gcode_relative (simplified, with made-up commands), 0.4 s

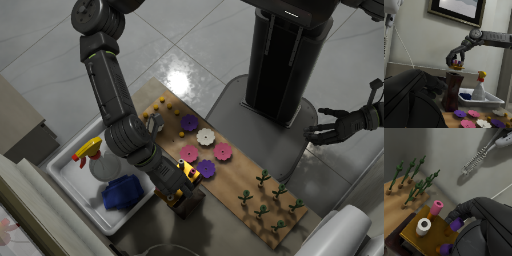R 523 -10 974, -2 1 -100, 15 99 1, 52, tips 13 7 104, 19 72 105, 5 72 105, -9 36 47, -19 36 43. L 196 201 925, 15 -87 -47, -91 6 -40, 81, tips 13 11 103, 17 -89 104, 3 -90 106, -11 -90 102, -24 -88 86. Base. Camera 687 201 1912, -29 -25 -92, -52 85 -6

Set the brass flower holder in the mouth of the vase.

T1 G91 G1 X-2.1 Y0.4 Z-14.3 A0.0 B0.0 C0.0 S37.4
T1 M100 (thumb) -1.4 0.1 -0.1
